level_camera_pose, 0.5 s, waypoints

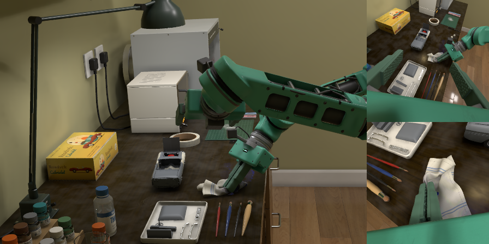R 69 599 1341, -62 69 -37, -50 1 87, 2. L 24 354 1171, -15 51 85, 99 12 10, 104. Base. Camera 606, -2 29 96, 100 7 0
R517650585438569463450501587002 L506588543485551585599512510104 B500500500

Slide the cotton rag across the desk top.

R517639585438569463450501587005
